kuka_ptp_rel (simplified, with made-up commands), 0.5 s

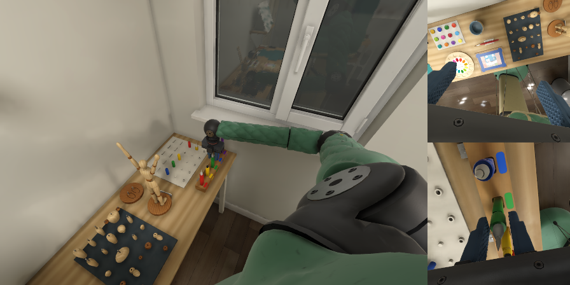R joints 27 59 -45 104 60 -83 96, 665 -447 896, 0 0 -100, -88 -47 0, 28. L joints 144 61 -114 120 123 -99 56, 563 308 1551, 0 0 -100, 0 -100 0, 110. Torso joints 888. Base. Head -37 43. Camera 128 -50 1652, 58 -43 -69, -60 -80 0

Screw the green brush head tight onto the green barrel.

R: PTP_REL {A1 4.48, A2 1.95, A3 -6.47, A4 0.04, A5 1.92, A6 2.87, A7 -56.87}
